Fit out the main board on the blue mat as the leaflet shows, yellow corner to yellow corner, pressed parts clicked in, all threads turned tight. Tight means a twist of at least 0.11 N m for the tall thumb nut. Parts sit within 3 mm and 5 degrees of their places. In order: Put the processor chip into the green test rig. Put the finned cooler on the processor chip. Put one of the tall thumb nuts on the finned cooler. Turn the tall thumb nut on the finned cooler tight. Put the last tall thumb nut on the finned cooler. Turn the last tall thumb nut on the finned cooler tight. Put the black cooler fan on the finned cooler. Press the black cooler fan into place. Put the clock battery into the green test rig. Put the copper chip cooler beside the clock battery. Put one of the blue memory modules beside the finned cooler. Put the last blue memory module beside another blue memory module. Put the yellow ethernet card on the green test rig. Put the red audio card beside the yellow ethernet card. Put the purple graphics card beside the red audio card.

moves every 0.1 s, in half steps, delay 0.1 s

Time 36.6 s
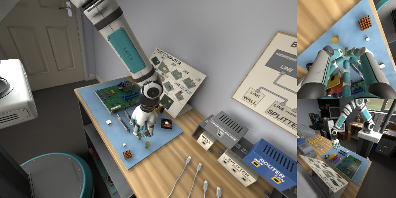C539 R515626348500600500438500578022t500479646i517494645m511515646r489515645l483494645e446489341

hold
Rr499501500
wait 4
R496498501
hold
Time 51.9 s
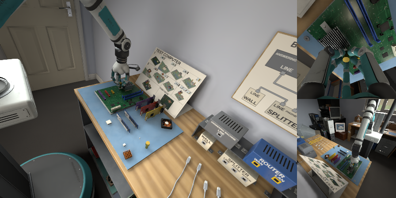C539 R478625437500600500421500439021t500481646i518494646m511515646r489515646l483494646e428492381

R499498496500520500500i496501500r503496500l504502500
R500498498500554500500i495501500m497497500r503496500l499500500
R500498498500588500500t500499500m497497500r500500499l499500500
R499498496500604500500t500501500i498501499m499499499r502497498l503501499
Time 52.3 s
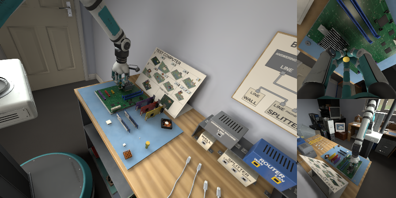C539 R477625437500600500404500472016t500483646i514495647m509512647r491513648l483495647e428492381

R500500498500608500500t500507496i491504494m495493494r506490493l512503494
R500500498500608500500t500512494i485506490m491488490r511484490l519506490
R502498498500608500500t500513492i482507487m488485488r512482487l521506487
R502496498500608500500t500512493
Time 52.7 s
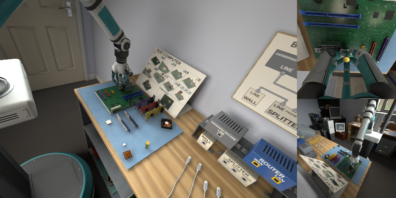C539 R477625437500600500408500540013t500486645i513495646m509511645r492513646l485496646e428492381

R502496498500610500500l519505488
R502496498500610500500t500511494
R502496498500608500500m488487489l519504488
R502496498500608500500
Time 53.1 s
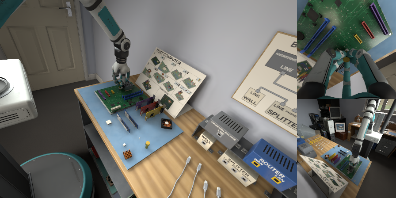C539 R477625437500600500465500594013t500486645i513495646m509511645r492513646l486497646e428492382

R502496498500608500500
R501496496500608500500
R501496496500608500500
R501496496500610500500
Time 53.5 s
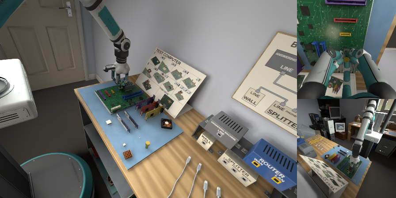C539 R477625437500600500551500586013t500486645i513495646m509511645r493513646l486496646e428492382

R501496496500610500500
R501496496500608500500
R501496496500608500500
R501496496500602500500
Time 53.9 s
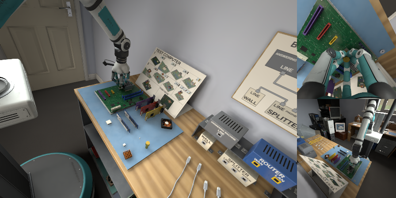C539 R477625437500600500597500523013t500486645i513495646m509511645r493513646l486496646e428492382

R501496496500576500500m487488489
R501496494500550500500
R501496494500538500500
R501496494500536500500
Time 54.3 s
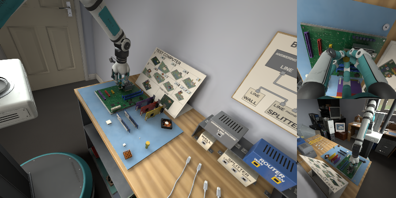C539 R477625437500600500598500482012t500486646i513495646m509510645r493513646l486496646e428492382

R501496494500534500500
R501496494500536500500
R501496494500556500500
R499496494500584500500
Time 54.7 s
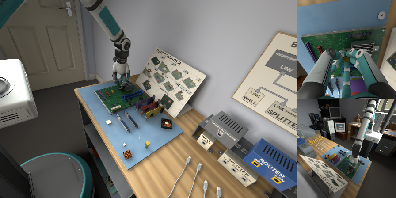C539 R477625437500600500589500455012t500486646i513495646m509510645r493512646l486496646e428492382

R499496496500602500500
R499496496500608500500t501511493i483508488m486489490l519504488
R499496494500610500500
R499496494500610500500
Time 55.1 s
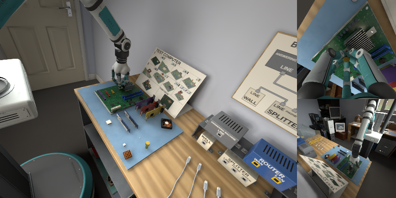C539 R478625437500600500526500403012t500485645i513495646m509511645r492512646l486496646e428492382

R499496496500608500500
R499496496500608500500
R499496496500592500500
R499496496500552500500
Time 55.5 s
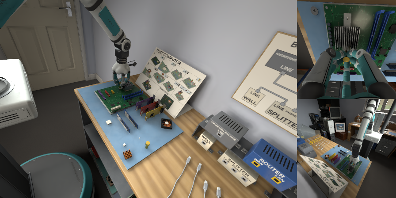C539 R478625437500600500452500412012t500485645i513495646m509511645r492512646l485496646e428492381

hold
Rt501510494i485507490m488491492r511485489l518504489
Rt501512494i483507489m487489491r512483488l520505488
Rt501507496i490505494m492493495r507489493l512503493
R500496498500496500500t500501499i498501499m499499499r501498499l502501499
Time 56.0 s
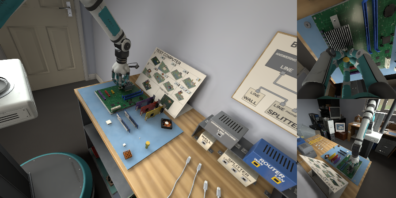C539 R478625437500600500446500416013t500485646i513495646m509511646r492512646l485496646e428492381

R500496498500492500500t500499500i501500500m500500499r500501500l499500500
R500496498500482500500m500501500r500501500
R500496498500464500500t500499499i501500499m500501499r500500499l500500499
R499498496500430500500t500499499m501501499r500500499l500500499
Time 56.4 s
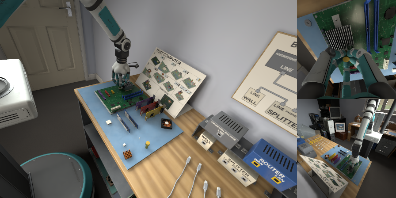C539 R478625437499600500455500411016t500484646i515495646m510512646r491514647l483495647e428492381

R499498496500404500500i501499499r500501499l499500499
R500498498500394500500
R500498498502394500500
R500498498502392500500
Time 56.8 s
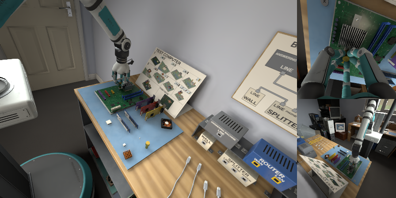C539 R478625437500600500522500402018t500482645i516494645m510513645r491514646l483495646e428492382

R499498496500392500500
R500498498500392500500
R500498498500394500500i499500500
R500498498500394500500
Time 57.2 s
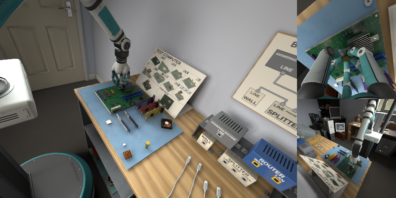C539 R477625437500600500585500447018t500482645i516494645m511513645r491515646l483495646e428492382

R499498496500392500500
R499498496500392500500t500501500
R500498498500392500500
R500498498500392500500
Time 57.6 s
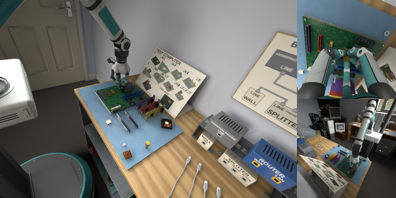C539 R477625437500600500594500533018t500483645i516494646m511513645r491515646l483495646e428492382

R499498496500392500500
R501498496500392500500
R502498498500394500500
R500498498500394500500m499499500
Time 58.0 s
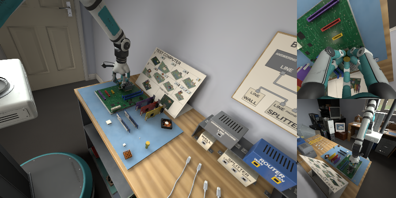C539 R478625437500600500543500590018t500483645i516494646m511514645r491515646l483495646e428492381

R500498498500392500500
R500498498500392500500
R499498496500392500500
R499498496500392500500
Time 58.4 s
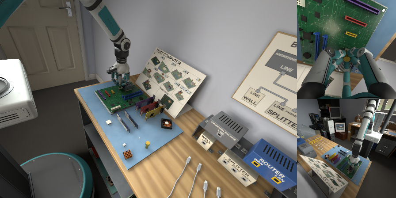C539 R477625437500600500466500594018t500483645i516494646m510514645r491515646l483495646e428492381

R500498498500392500500
R500498498500392500500m500498500
R500498498500392500500
R499498496500394500500
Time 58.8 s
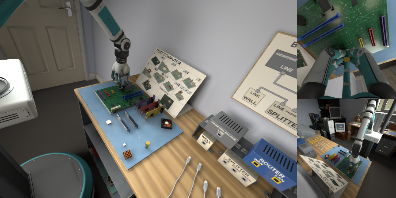C539 R477625437500600500409500541018t500483645i515494646m510513646r490515646l483495646e428492381

R500498498500394500500
R500498498502392500500m500500499
R500498498502392500500
R501498496500398500500
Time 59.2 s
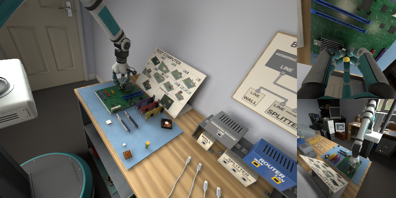C539 R477625437500600500404500473018t500483645i515494646m510513645r490515646l483495646e428492381

R500498498500432500500
R500498498
R500498498500496500500
hold
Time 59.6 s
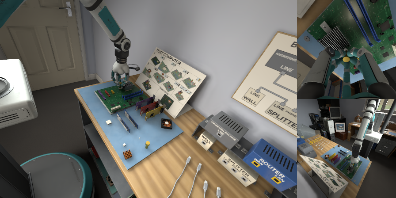C539 R478625437500600500422500438018t500483645i515494646m510513645r490515646l483495646e428492381

Rt500498502i501501501m501502502r499499501l500499501
Rt500502502i498502501m499500502r501496501l503500501
R499498496502504500500t500503501i497502501m498499501r502496500
R499498496502510500500t500505500i496501500m497497500r503495500l505502500
R499498496500518500500t500501500i499500500m497496500r501499499
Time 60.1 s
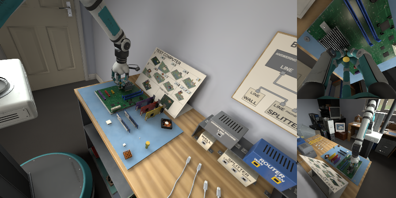C539 R477625437500600501419500441016t500484647i514495647m509513647r490513648l484495647e428492381

R500500498500550500500t500501499m498498500l501500499
R500500498500586500500t500507496i492503495m496495496r506492494l509502495
R499500496500604500500t500512494i484506491m491489491r510485491l515504491
R502498498500608500500t500516491i479508487m488484487r513481487l521506487
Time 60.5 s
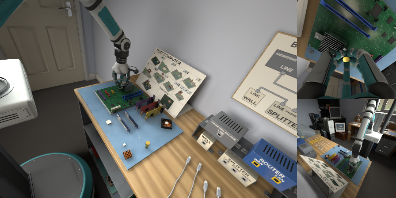C539 R477625436500600500400500490014t500485647i513495646m509511646r491513647l485496647e428492381

R502498498500608500500i481507488m488485488
R502498498500608500500t500514492l520504488
R500498498500608500500r511481487
R502498498500608500500
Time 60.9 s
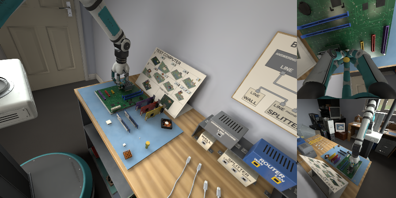C539 R477625437500600500430500572013t500486646i513496646m509511646r492513647l486496647e428492382

R502498498500608500500
R502498498500608500500
R502498498500608500500
R502496498500608500500
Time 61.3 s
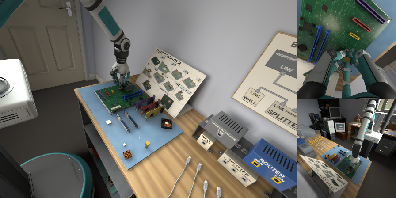C539 R477625437500600500492500600013t500486646i513496646m509511646r492513647l486496646e428492382

R501496496500608500500i481507488m487486488l520503488
R501498496500608500500
R501498496500610500500
R501496496500610500500
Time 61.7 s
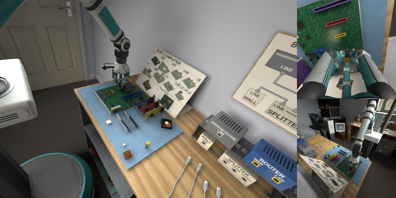C539 R477625437500600500566500575013t500486646i513496647m509511646r492512647l486496646e428492382

R501496496500608500500
R501496496500608500500
R501496496500608500500
R501496494500608500500
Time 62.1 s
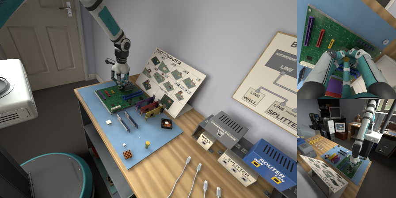C539 R477625437500600500600500505013t500486647i513496647m509511646r492512647l486496647e428492382

R501496494500608500500
R501496494500608500500i481508487m486486487l520503488
R501496494500608500500
R501496494500608500500
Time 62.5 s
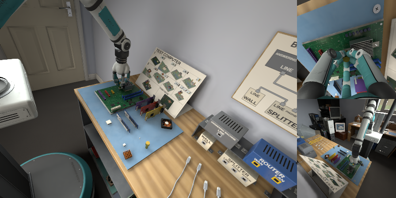C539 R478625437500600500574500432012t500486647i513496647m509511646r492512647l486495647e428492382

R499496494500608500500
R499496496500610500500
R499496496500610500500
R499496496500608500500
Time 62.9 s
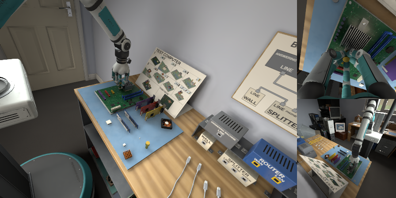C539 R478625437500600500502500400012t500486647i513496646m508511646r491512647l486495647e428492381

R499496496500608500500
R499496496500584500500
R499496496500542500500
hold
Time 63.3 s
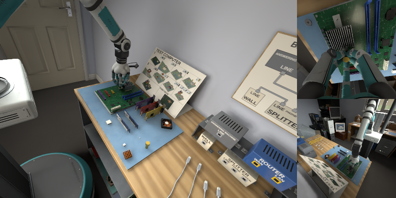C539 R478625437500600501447500415012t500486647i513496646m508511646r491512647l486495647e428492381

hold
R499496496500496500500t500511494i486507491m490490491r508486491l516502491
R499496496500494500500t500504498i495502497m496496497r503495497l506501497
R499496496500486500500t500499500i500499500m501500500r500501500l499500500
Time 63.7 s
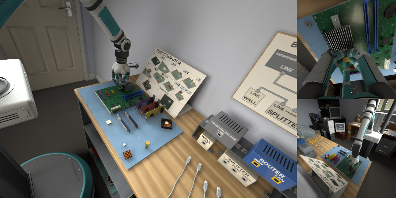C539 R478625436500600501448500414013t500485647i513496647m508511646r491512647l485495647e428492381

R500496498500472500500i501500500m501500500
R500498498500440500500m501501500r500501500
R500498498500410500500t500500499i501500499l500500499
R500498498500396500500t500498499i502499499m502503499r499502499l498500499
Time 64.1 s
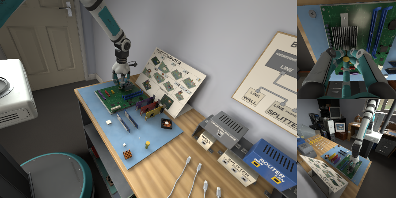C539 R478625437500600500487500401017t500483647i515496647m509512646r490513647l484494647e428492381

R499498496500392500500t500496499i503498499r498503499l497500499
R499498496500392500500r498502500
R500498498500392500500t500498500i501499500m500501500
R500498498500392500500i501499500r499501500
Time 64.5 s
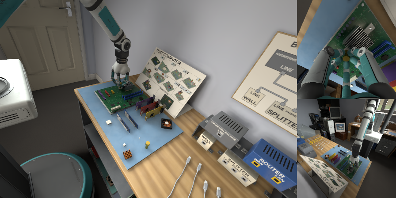C539 R477625436500600500562500421023t500480646i518494646m511515645r488516647l481494646e428492382

R500498498500394500500t500501501i501500501m500500501l500500501
R500498498502394500500t500501500m501501501l501500500
R500498498502392500500
R499498496500392500500
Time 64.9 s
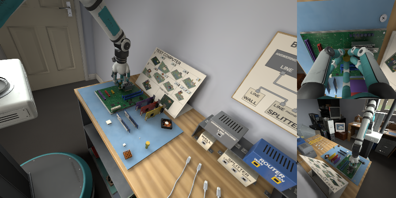C539 R477625436500600500600500499023t500481646i519494647m511516646r488516647l481494647e428492381

R500498498500392500500r501500500
R500498498500392500500
R502498498500394500500
R500498498500394500500
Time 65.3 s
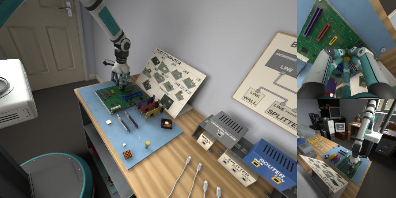C539 R478625436500600500578500563023t500481646i519494647m512516646r489516647l481494646e428492382

R500498498500392500500
R500498498500392500500
R499498496500392500500
R499498496500392500500
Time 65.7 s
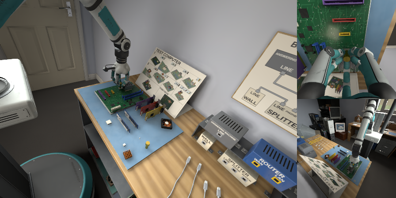C539 R477625436500600500510500600023t500481646i519494647m512516646r489516647l481494646e428492382

R500498498500392500500
R500498498500394500500
R500498498500394500500
R500498498500392500500
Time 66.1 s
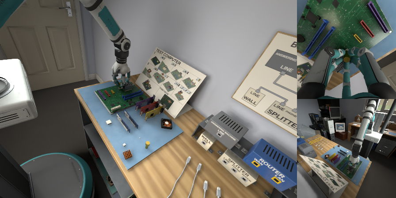C539 R477625437500600500429500570023t500481646i519494647m512516646r489516647l481494646e428492382

R500498498500392500500
R499498496500392500500
R499498496500392500500
R500498498502392500500
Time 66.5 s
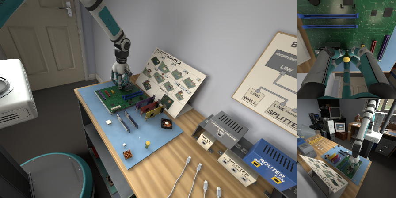C539 R477625436500600500400500508023t500481646i519494647m512516646r489516647l481494646e428492382

R500498498502392500500
R502498498500394500500
R502498498500420500500
R500498498500462500500
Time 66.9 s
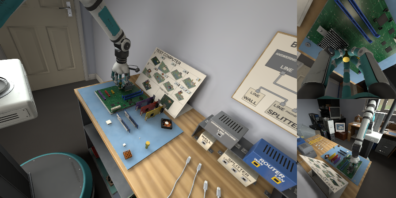C539 R478625437500600500420500440023t500481646i519494647m512516646r489516647l481494646e428492382

hold
hold
Ri499500499
R499498496502504500500t500503500i496501499m498498500r502497500l503501500
R499498496502506500500t500505500i495502500m497497500r502496500l504501500
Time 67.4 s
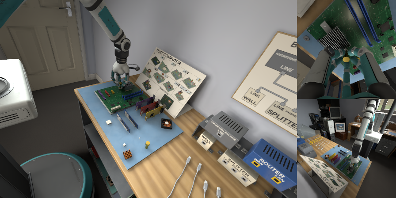C539 R477625436500600500422500438022t500481646i518494646m511516646r489516647l482494646e428492381

R500498498500510500500r503496500l504501500
R500498498500520500500t500505500i496502500m497496500r503496500l505502500
R500500498500552500500t500499500i495502500m498496500r500499500l500500499
R501500496500584500500t500502499i497501498m499498499r501497498l503501498
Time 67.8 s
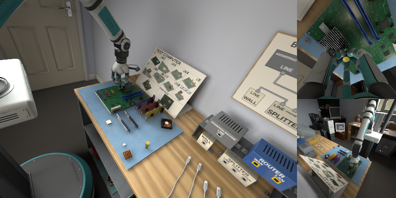C539 R477625437500600500415500448016t500484647i514495647m509513647r491514648l484495647e428492381

R499500496500600500500t500507496i490503494m494493495r506490494l511502494
R500500498500604500500t500513493i484505489m490487490r510484489l518505490
R500498498500604500500t500514492i481507487m489485488r512482487l521505487
R502498498500602500500
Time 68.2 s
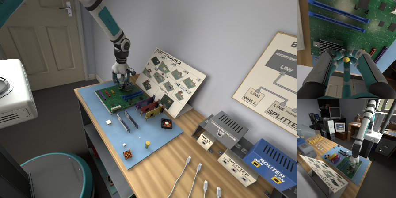C539 R477625436500600500402500518013t500486646i512495646m509511646r492513647l485496646e428492382

R502496498502604500500
R502496498500606500500l520504488
R502496498500608500500
R502496498500608500500
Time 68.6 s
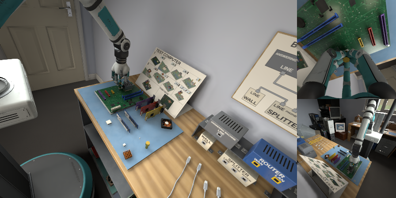C539 R477625436500600500442500581012t500486646i512496646m509511646r492513646l485497646e428492382

R502496498500610498500
R503496497500610500500
R503496495500608500500
R503496495500608500500
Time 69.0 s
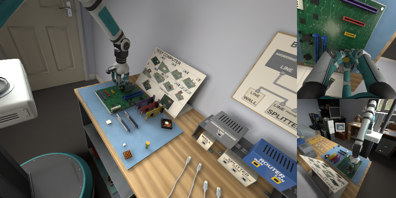C539 R477625437500600500528500596013t500486646i513496646m509511646r492513646l485497646e428492382

R503496495500608500500i483507489m487486489
R503496495500608500500
R503496495500608500500
R501496496500610500500
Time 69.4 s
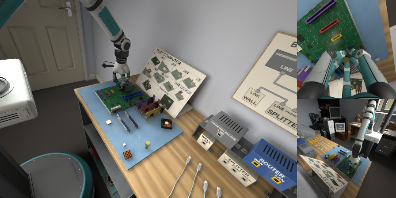C539 R477625437500600499583501556012t500486646i513496646m509511646r493513646l485497646e428492382

R501496494500610500500
R501496494500608500500i482508488m487487489
R501496494500608500500
R501496494500608500500
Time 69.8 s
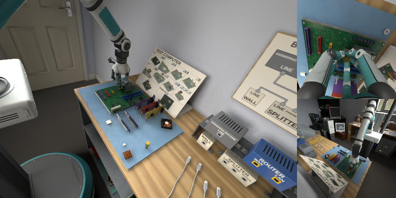C539 R477626437499600500598501479012t500486646i513496646m509511646r492513646l485497646e428492382

R501496494498608500500
R501496494498610500500
R501496494500610500500
R499496494500608500500
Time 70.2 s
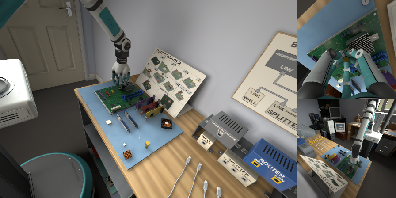C539 R478626437499600500544501410012t500486646i513496646m509511646r492513646l485496646e428492382

R499496494500608500500
R499496494500608500500
R499496496500608500500
R499496496498592500500
